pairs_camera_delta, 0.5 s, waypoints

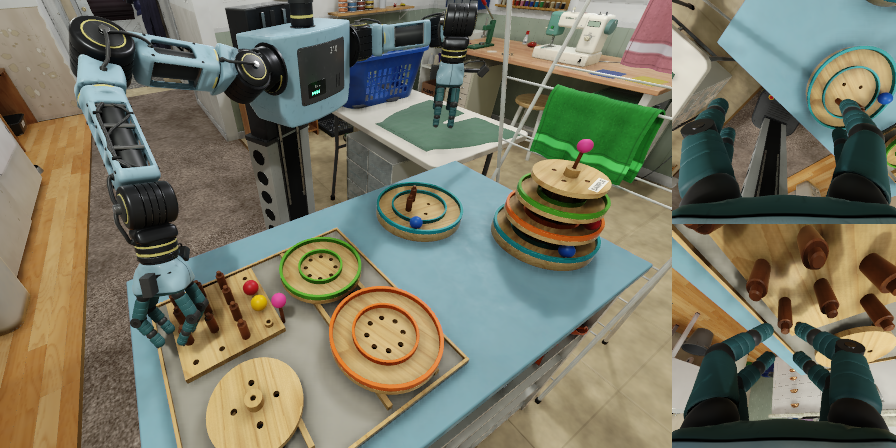R -273 183 541, 6 96 26, 100 -7 3, 21, tips 18 -18 131, 19 19 131, -19 18 131, -19 -18 131. L 297 -307 886, 3 77 63, -23 62 -75, 112, tips 19 66 131, 19 -66 131, -19 -66 131, -19 66 131. Base. Camera 555, -3 -77 -63

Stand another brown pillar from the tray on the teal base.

R: position x=+2 y=-2 z=+1 grip=+1 thumb thumb_x=+0 thumb_y=+0 thumb_z=+0 index index_x=+0 index_y=+0 index_z=+0 middle middle_x=+0 middle_y=+0 middle_z=+0 ring ring_x=+0 ring_y=+1 ring_z=+0 | L: position x=+0 y=+0 z=+0
